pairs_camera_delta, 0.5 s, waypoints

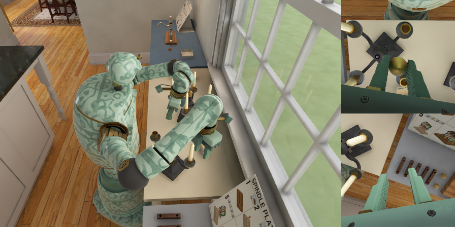R 111 137 784, 0 74 67, 62 53 -58, 34. L -6 5 1019, -28 71 64, 17 -62 77, 27. Base. Camera 1023, 0 -74 -68

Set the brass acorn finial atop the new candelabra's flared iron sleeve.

R: position x=+0 y=+0 z=+0 rotation rx=+0.2 ry=+0.6 rz=+0.4 | L: position x=-8 y=+95 z=+10 rotation rx=+3.5 ry=-10.9 rz=-7.2 grip=-27 | base forward=+0 left=-1 turn_left=+0.0
